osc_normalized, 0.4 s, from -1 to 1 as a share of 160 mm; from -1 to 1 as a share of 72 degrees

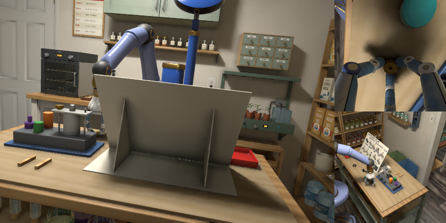R 448 -5 24, 0 0 -100, 99 14 0, 25, tips 0 -20 146, 17 10 146, -18 10 146. Base. Camera 1144 658 313, -87 -45 -18, -47 88 11

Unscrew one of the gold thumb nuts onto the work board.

[0.000, 0.000, 0.072, 0.000, 0.000, -0.028, 0.58, 0.000, -0.006, -0.001, 0.012, 0.009, 0.002, 0.000, 0.000, 0.000, 0.000, 0.000, 0.000]
